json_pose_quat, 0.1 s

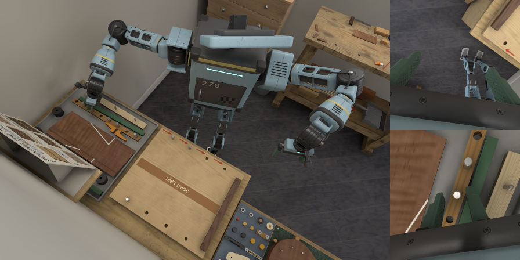R 231 -713 90, 8 -41 -91, -98 -18 -1, 36. L 415 351 321, 0 0 -100, 0 -100 0, 110. Base. Camera 891 -70 1267, -48 -1 -88, -18 98 9
{"right": {"position": [0.231, -0.713, 0.090], "rotation": [0.135, 0.748, -0.627, 0.168], "gripper": 0.036}, "left": {"position": [0.415, 0.351, 0.321], "rotation": [0.000, 1.000, 0.000, 0.001], "gripper": 0.110}, "base": [0.000, 0.000, 0.000]}

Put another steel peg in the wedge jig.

{"right": {"position": [0.231, -0.714, 0.090], "rotation": [0.137, 0.749, -0.627, 0.169]}}
